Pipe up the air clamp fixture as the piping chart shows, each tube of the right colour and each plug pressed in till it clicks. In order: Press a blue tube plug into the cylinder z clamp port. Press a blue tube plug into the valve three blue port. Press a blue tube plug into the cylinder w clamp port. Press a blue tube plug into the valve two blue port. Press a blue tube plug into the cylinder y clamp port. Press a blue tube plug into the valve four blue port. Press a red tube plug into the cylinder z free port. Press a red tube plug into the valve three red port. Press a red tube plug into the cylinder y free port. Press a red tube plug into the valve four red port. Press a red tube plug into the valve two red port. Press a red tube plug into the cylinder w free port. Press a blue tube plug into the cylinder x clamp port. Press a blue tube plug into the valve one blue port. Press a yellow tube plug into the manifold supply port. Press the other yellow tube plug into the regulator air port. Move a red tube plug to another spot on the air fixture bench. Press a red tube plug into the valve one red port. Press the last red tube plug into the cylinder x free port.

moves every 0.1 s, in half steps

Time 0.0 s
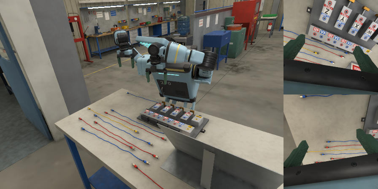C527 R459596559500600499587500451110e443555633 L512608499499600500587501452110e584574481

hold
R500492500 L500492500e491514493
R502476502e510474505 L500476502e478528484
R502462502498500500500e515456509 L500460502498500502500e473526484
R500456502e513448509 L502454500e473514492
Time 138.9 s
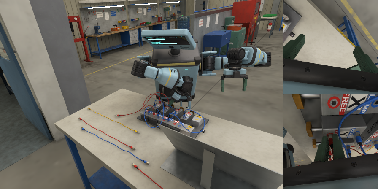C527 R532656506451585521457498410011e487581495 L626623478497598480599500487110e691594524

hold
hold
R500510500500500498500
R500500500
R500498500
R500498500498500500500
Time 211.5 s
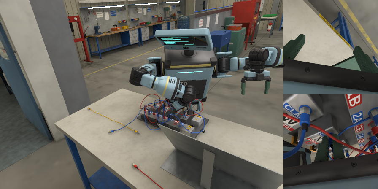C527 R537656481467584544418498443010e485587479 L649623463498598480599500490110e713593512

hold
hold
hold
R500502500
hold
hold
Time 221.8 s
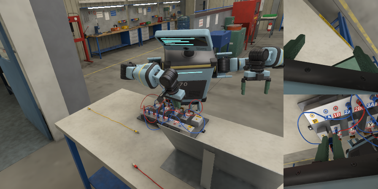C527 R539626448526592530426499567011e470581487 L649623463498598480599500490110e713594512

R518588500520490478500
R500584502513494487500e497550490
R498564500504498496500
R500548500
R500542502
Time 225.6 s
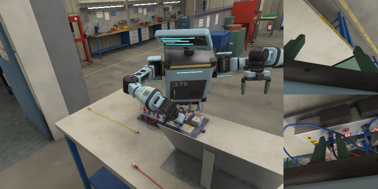C527 R541655448536583543423500564022e471601483 L649623463498598480599500490110e713593512

hold
hold
hold
R500502500
R498496496
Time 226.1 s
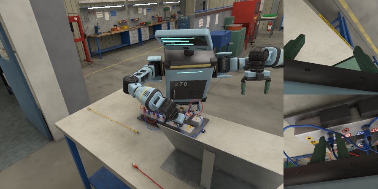C527 R540655448536582543423500564022e471601483 L649623463498598480599500490110e713593512

R491480489
R484462481
R478448474
R473436470
R473422468
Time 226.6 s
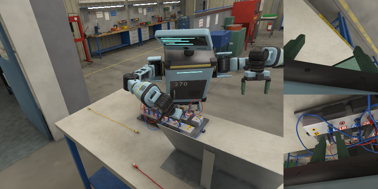C527 R535642442536582543423500564023e472597483 L649623463498598480599500490110e713593512

R477418472496496500500
R486420483484488499500
R487428493472482498500
R478440504470480497500
R463452509470478497523e455468536
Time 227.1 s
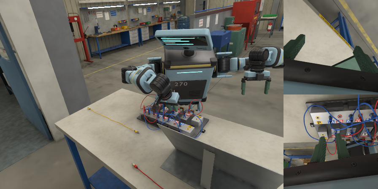C527 R530622439533589531416513552023e471586485 L649623463498598480599500490110e713593512

R447474515470478497500e442478543 Le500504500
R439486517468478497500
R435496520470480497500
R435490520468480497500
R435498520470480497500
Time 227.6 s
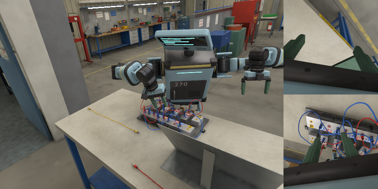C527 R513619444532594509408528528046e454584499 L649623463497598480599500490110e713594512

R435498520470478497500
R435498520470478497500
R436498522470478499500
R438498522468480497500
R438500522470480497500
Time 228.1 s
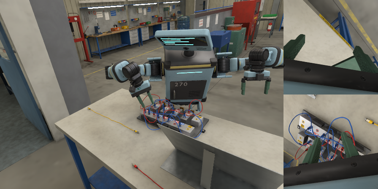C527 R496619449535593488407536499046e439590517 L649623463497598480599500490110e713594512

R436500522470478497500
R435504520470478497500
R435508520470480497500
R438514522468480499500
R442522521468480499500
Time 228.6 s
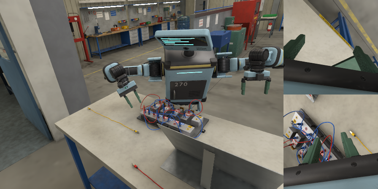C527 R478621455542585469410533470046e430598538 L649623463498598480599500490110e713594512

R451534518470478497500
R467548513470478497500
R481560508470480497500
R492566505468480497500
R500566502468478497500
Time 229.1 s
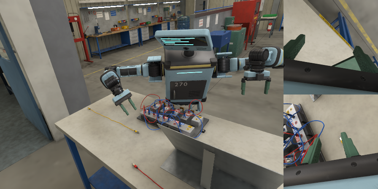C527 R472636457553572455420524445046e427604556 L649623463498598480599500490110e713594512

R502566502468478499500
R500566502468478499500
R500566502470478497500
R500562502470480497500
R500554502468480497500
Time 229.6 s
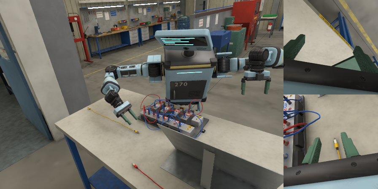C527 R472653457565556448434507426046e428606561 L649623463498598480599500490110e713594512

R500544502472482498500
R500540502
R500534502496496500500
hold
R500504500
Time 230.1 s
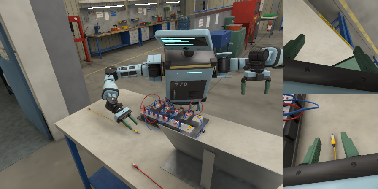C527 R472661458568550447439500421046e427607559 L649623463498598480599500490110e713594512

hold
hold
R511522489498502500480
R522540480498504500500
R517540484500504500500
R504526496
